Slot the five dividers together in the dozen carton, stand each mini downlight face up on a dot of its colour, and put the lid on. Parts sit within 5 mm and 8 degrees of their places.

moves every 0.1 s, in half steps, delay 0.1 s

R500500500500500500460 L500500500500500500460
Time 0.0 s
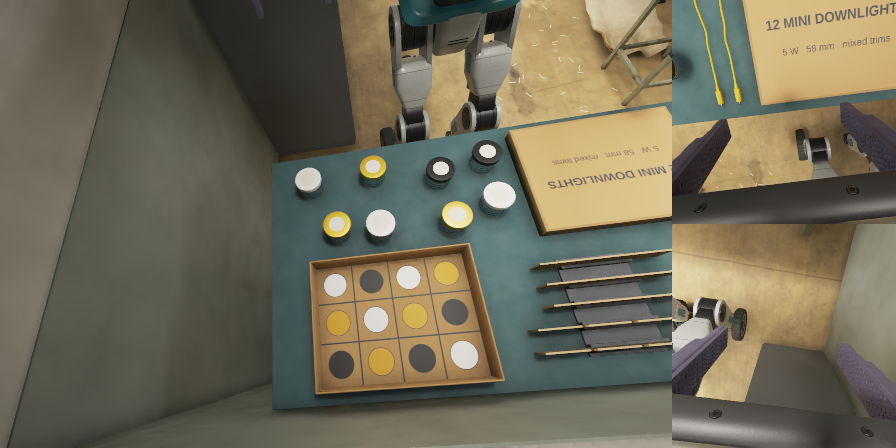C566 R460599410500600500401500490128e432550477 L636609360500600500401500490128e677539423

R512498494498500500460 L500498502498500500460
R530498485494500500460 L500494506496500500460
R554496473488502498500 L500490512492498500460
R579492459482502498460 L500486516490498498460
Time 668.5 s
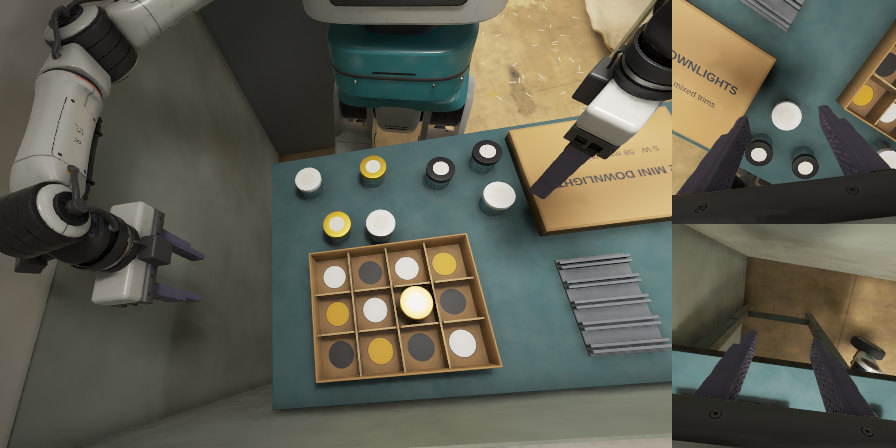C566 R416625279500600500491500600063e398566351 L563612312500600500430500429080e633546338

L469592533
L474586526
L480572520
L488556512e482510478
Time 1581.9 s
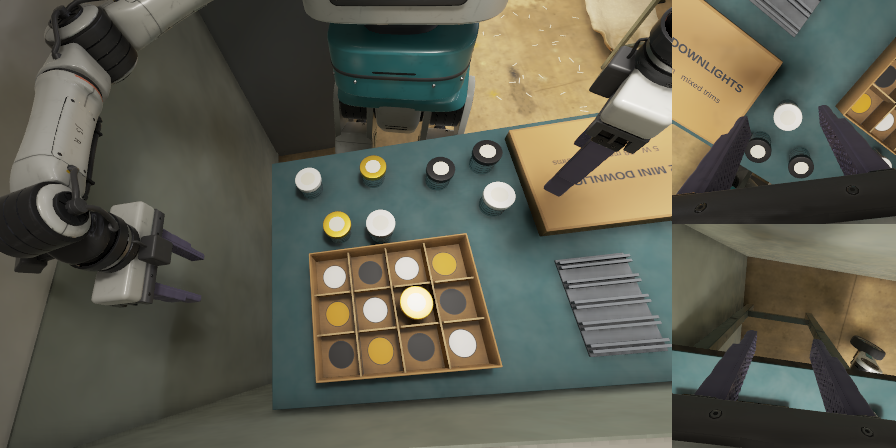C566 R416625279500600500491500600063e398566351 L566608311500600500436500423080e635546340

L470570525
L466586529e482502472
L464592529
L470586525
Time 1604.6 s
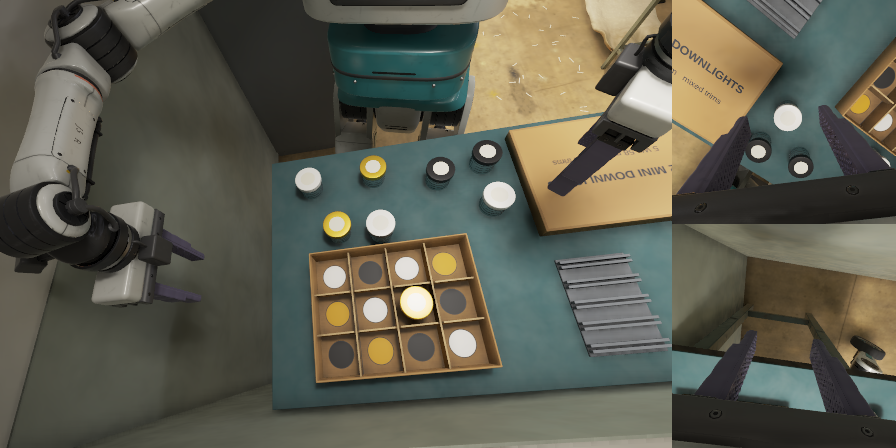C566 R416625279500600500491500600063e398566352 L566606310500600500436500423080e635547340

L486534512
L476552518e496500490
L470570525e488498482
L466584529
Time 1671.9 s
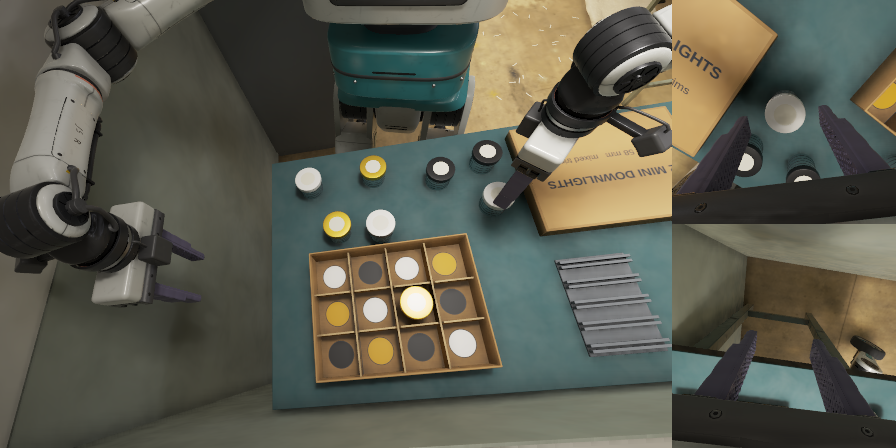C566 R416625279500600500491500600063e398566352 L558630317500600500436500423080e631550333

L530412475
L526424480
L520446484
L512464490
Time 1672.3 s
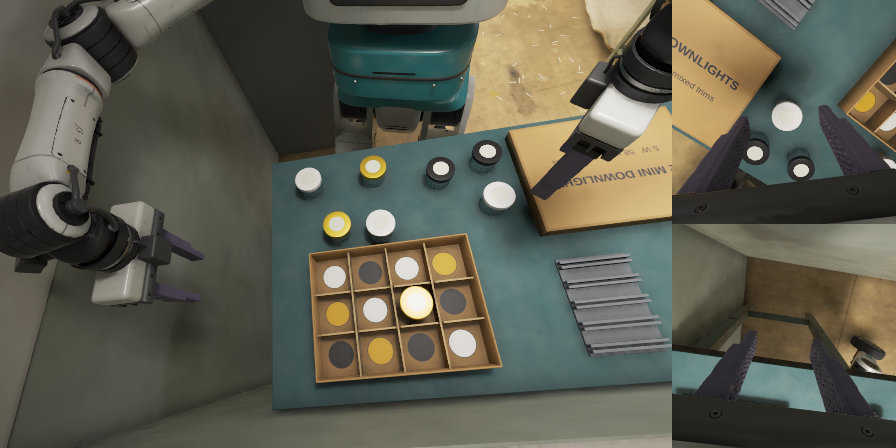C566 R416625279500600500491500600063e398566352 L565611312499600500436500423080e635547340

L506482496
hold
hold
L494516504
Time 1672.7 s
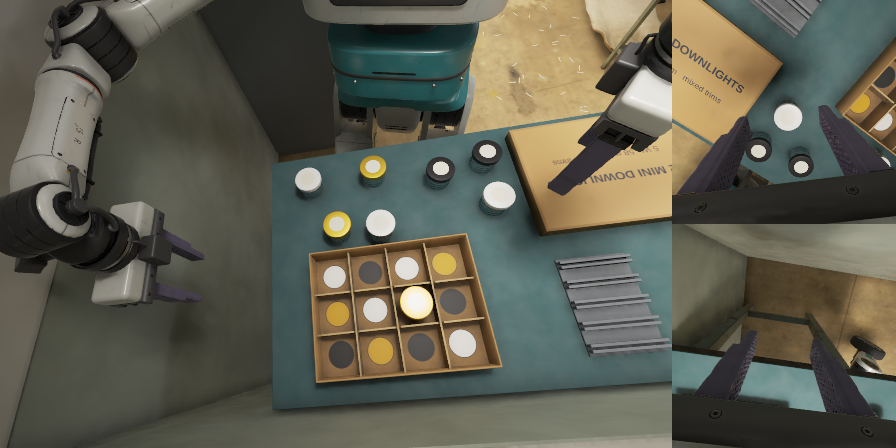C566 R416625279500600500491500600063e398566352 L567606310500600500436500423080e635547340

L486534510
L476554518
L470570525e488502480
L466584529e484502474
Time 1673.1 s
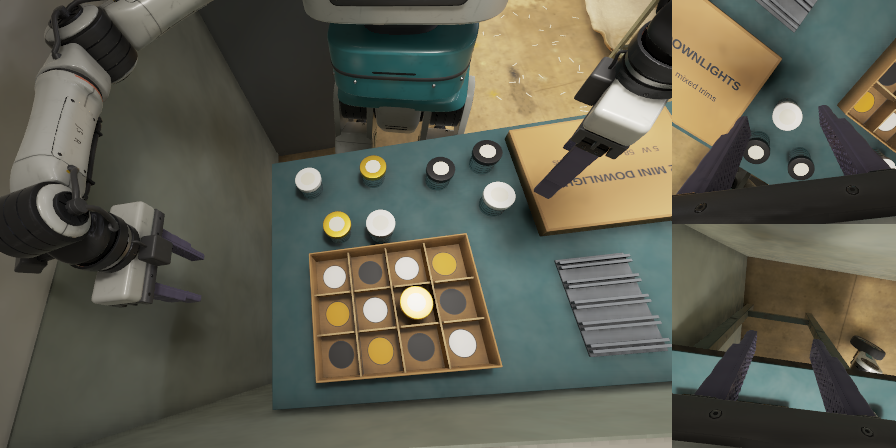C566 R416625279500600500491500600063e398566351 L564613313500600500436500423080e634547338

L464590529e475506464
L470586525e477512464
L478574518
L488556510
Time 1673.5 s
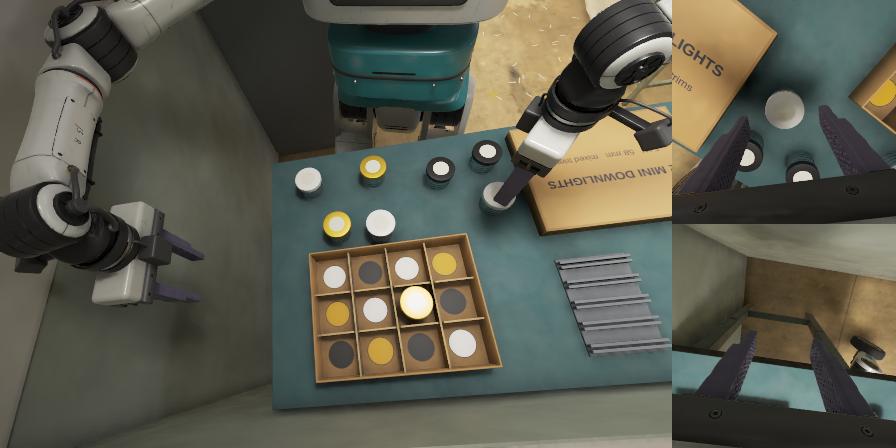C566 R416625279500600500491500600063e398566351 L557632318501600500436501423080e629548331

L494538504
L498520500
L500506500
hold
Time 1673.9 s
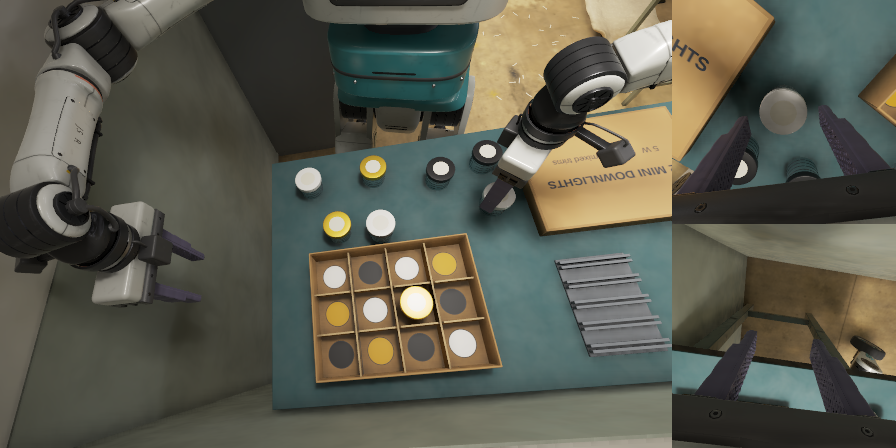C566 R416625279500600500491500600063e398566351 L555641320500600500436500423080e626551327

hold
L506484496
L512466490
L518446484
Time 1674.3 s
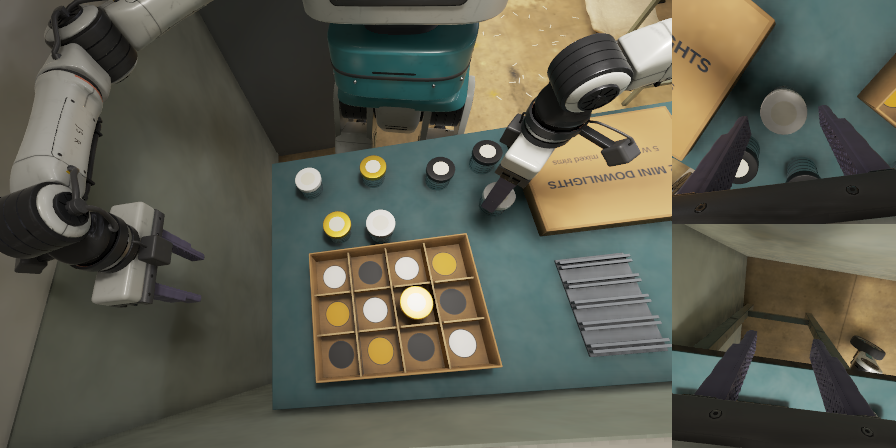C566 R416625279500600500491500600063e398566352 L556638319500600500436500423080e627551328

L522430482
L528414478e525482538
L532406473e521482536
L530412475e514486528
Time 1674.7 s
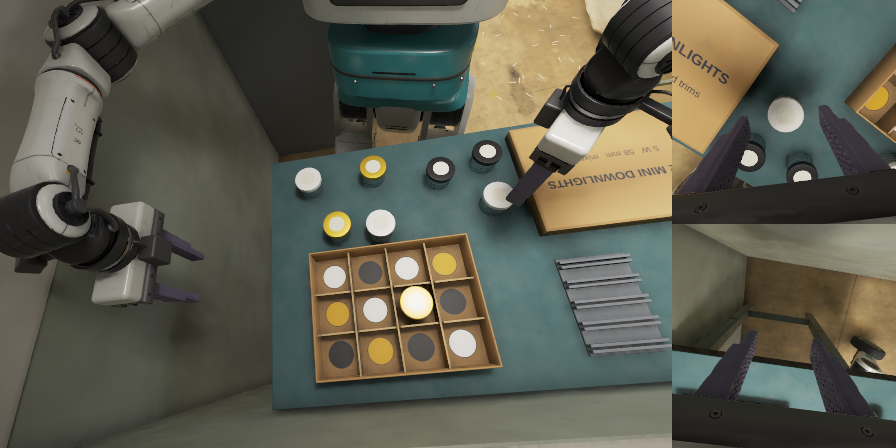C566 R416625279500600500491500600063e398566352 L561622315499600500436500423080e632549335

L526426480
L520446484
L512464488
L506482494
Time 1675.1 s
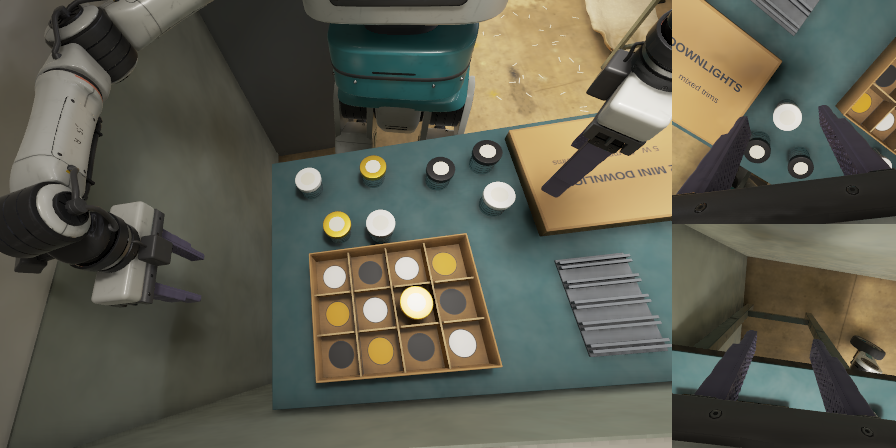C566 R416625279500600500491500600063e398566352 L566607311499600500436500423080e635547340

L502494498
hold
hold
L494516506
L486534512
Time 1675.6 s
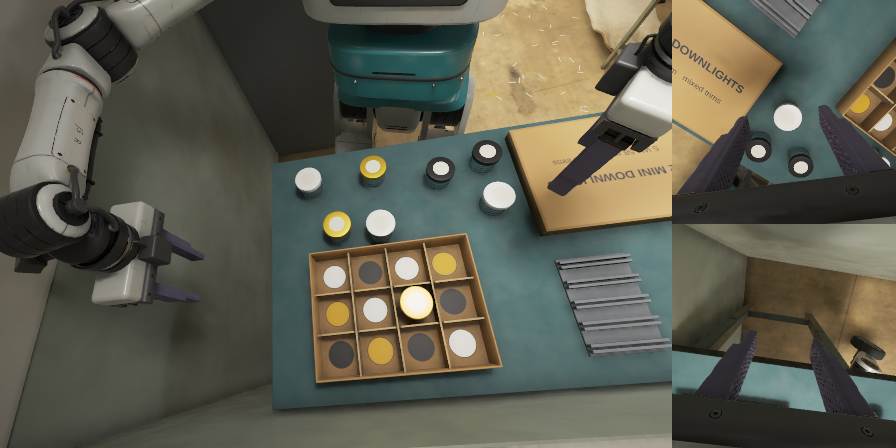C566 R416625279500600500491500600063e398566351 L566606310500600500436500423080e635546340

L478554518
L470570525e488502480
L466584529e482502472
L464590529e477506464
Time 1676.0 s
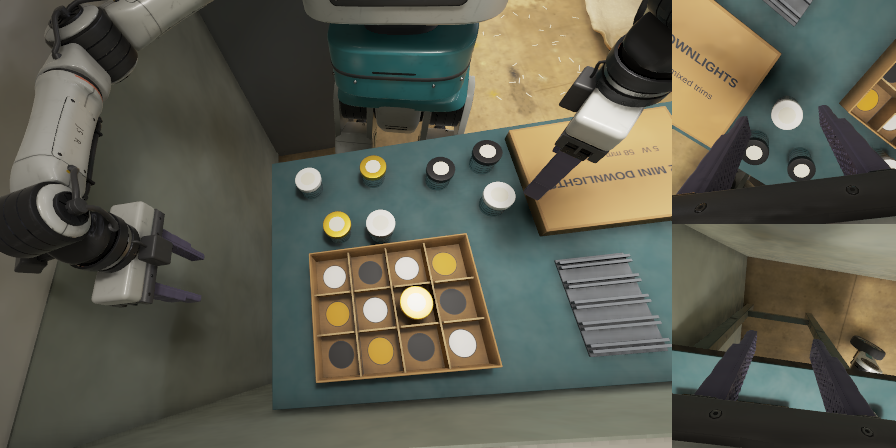C566 R416625279500600500491500600063e398566351 L562617314500600500436500423080e633547337

L470586525e473512462
L478574518e477514468
L488556510
L494538504
